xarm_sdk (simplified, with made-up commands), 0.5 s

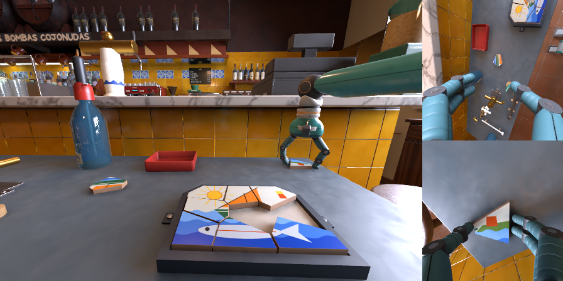R 642 -286 16, 1 0 -100, 48 88 1, 66, tips 0 -42 145, 12 42 146, -12 41 147. L 381 245 334, 44 2 -90, -90 -9 -44, 61, tips 0 40 146, 12 -38 146, -12 -38 147. Base. Camera 192 2 185, 98 2 -21, 2 -100 0
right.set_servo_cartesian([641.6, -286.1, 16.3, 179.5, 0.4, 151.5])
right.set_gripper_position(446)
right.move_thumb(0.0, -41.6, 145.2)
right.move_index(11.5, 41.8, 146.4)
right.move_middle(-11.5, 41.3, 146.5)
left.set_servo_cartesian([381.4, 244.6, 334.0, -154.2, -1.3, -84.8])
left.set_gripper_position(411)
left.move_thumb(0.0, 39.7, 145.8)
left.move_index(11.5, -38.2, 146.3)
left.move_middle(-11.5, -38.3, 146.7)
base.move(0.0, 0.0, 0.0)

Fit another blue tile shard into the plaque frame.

right.set_servo_cartesian([641.6, -286.1, 16.0, 179.6, 0.5, 151.5])
right.set_gripper_position(280)
right.move_thumb(0.0, -27.4, 143.4)
right.move_index(11.5, 30.4, 145.5)
right.move_middle(-11.5, 29.7, 145.7)
left.set_servo_cartesian([381.4, 244.6, 333.9, -154.2, -1.3, -84.8])
left.set_gripper_position(415)
left.move_thumb(0.0, 39.1, 145.7)
left.move_index(11.5, -38.6, 146.4)
left.move_middle(-11.5, -37.8, 146.7)
